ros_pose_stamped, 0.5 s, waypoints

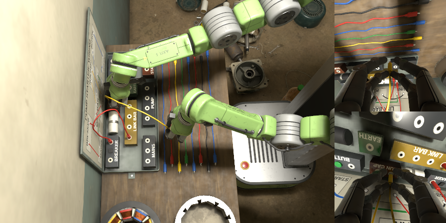R 721 -10 83, 27 4 -96, -25 97 -3, 12, tips 18 -14 147, 18 14 147, -18 8 146, -18 -9 147. L 513 127 136, 26 -4 -96, 14 99 0, 13, tips 18 15 147, 18 -14 147, -18 -9 146, -18 9 146. Base. Camera 522 465 1274, 1 -33 -94, -100 3 -2
right_pose: {position: {x: 0.7212, y: -0.0103, z: 0.0826}, orientation: {x: -0.129, y: 0.982, z: 0.004, w: 0.137}}
right_gripper: {position: 0.0125}
right_thumb: {thumb_x: 0.0184, thumb_y: -0.0144, thumb_z: 0.1468}
right_index: {index_x: 0.0184, index_y: 0.0141, index_z: 0.1466}
right_middle: {middle_x: -0.0184, middle_y: 0.0081, middle_z: 0.1464}
right_ring: {ring_x: -0.0184, ring_y: -0.0093, ring_z: 0.1468}
left_pose: {position: {x: 0.5129, y: 0.1265, z: 0.1360}, orientation: {x: 0.070, y: 0.989, z: -0.010, w: 0.133}}
left_gripper: {position: 0.0131}
left_thumb: {thumb_x: 0.0184, thumb_y: 0.0147, thumb_z: 0.1468}
left_index: {index_x: 0.0184, index_y: -0.0144, index_z: 0.1469}
left_middle: {middle_x: -0.0184, middle_y: -0.0094, middle_z: 0.1463}
left_ring: {ring_x: -0.0184, ring_y: 0.0085, ring_z: 0.1459}
base: {forward: 0.0000, left: 0.0000, turn_left: 0.000}

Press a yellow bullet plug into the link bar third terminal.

right_pose: {position: {x: 0.7180, y: -0.0115, z: 0.0741}, orientation: {x: -0.130, y: 0.982, z: 0.000, w: 0.134}}
right_gripper: {position: 0.0132}
right_thumb: {thumb_x: 0.0184, thumb_y: -0.0143, thumb_z: 0.1468}
right_index: {index_x: 0.0184, index_y: 0.0146, index_z: 0.1471}
right_middle: {middle_x: -0.0169, middle_y: 0.0009, middle_z: 0.1435}
right_ring: {ring_x: -0.0259, ring_y: -0.0015, ring_z: 0.1437}
left_pose: {position: {x: 0.5134, y: 0.1266, z: 0.1357}, orientation: {x: 0.070, y: 0.989, z: -0.010, w: 0.133}}
left_gripper: {position: 0.0129}
left_thumb: {thumb_x: 0.0184, thumb_y: 0.0147, thumb_z: 0.1471}
left_index: {index_x: 0.0184, index_y: -0.0140, index_z: 0.1461}
left_middle: {middle_x: -0.0204, middle_y: -0.0015, middle_z: 0.1432}
left_ring: {ring_x: -0.0209, ring_y: 0.0003, ring_z: 0.1426}
